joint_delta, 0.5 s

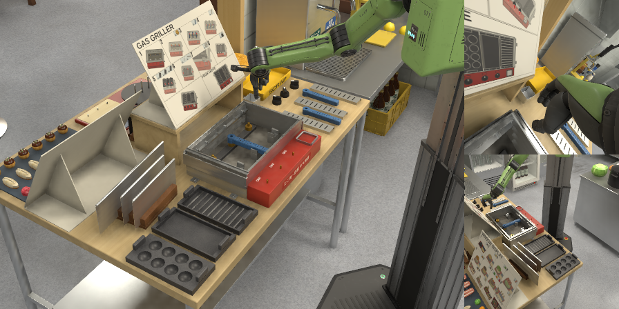R joints 4 39 73 -93 107, 343 -570 957, -5 -7 -100, -42 -90 8, 38, tips 15 20 124, 24 74 125, 6 74 125, -10 40 66. Torso joints 931. Base. Camera 933 1117 2008, -23 -77 -60, -96 28 0

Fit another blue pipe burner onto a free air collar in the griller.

R497501504498501501t500500500m500500500r500500500 B500500344
